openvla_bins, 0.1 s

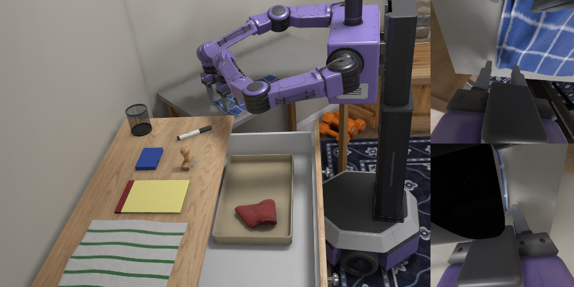R 7 -211 2005, 18 79 59, -83 44 -34, 43. L 71 -160 1924, 17 79 58, 83 -44 35, 45. Base. Camera 1093, -14 -81 -57

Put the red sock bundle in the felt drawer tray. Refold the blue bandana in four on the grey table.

128 128 128 128 128 128 115 128 128 128 128 128 128 122 128 128 128
